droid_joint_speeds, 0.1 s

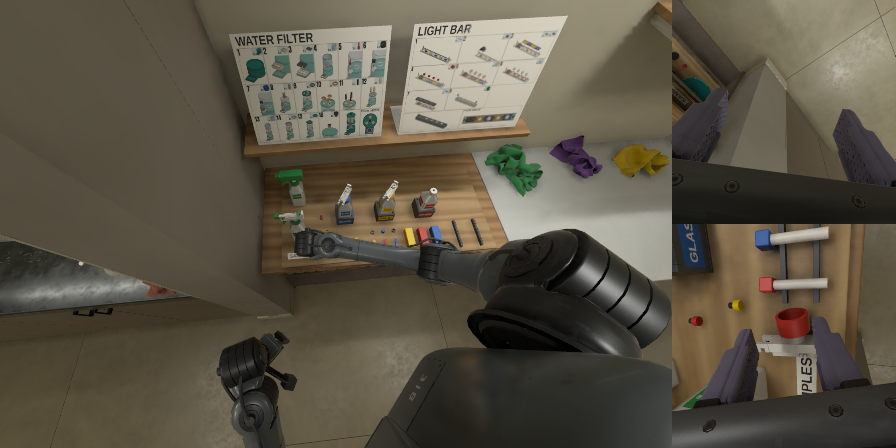R joints 9 19 -31 81 -6 -86 -17, 445 -265 939, 6 -36 -93, -77 57 -27, 49. L joints -10 7 -31 120 3 -107 29, 310 90 1079, 0 0 -100, 0 100 0, 94. Torso joints 704. Base. Head -50 65. Camera 199 -47 1815, 28 -33 -90, -77 -64 0

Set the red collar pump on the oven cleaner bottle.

[0.05, -0.01, -0.07, -0.22, 0.02, 0.18, 0.03, 0.48, 0.01, 0.00, 0.00, 0.00, 0.00, 0.00, 0.00, 0.00, -0.001, 0.000, 0.000, 0.00, 0.00, 0.00]
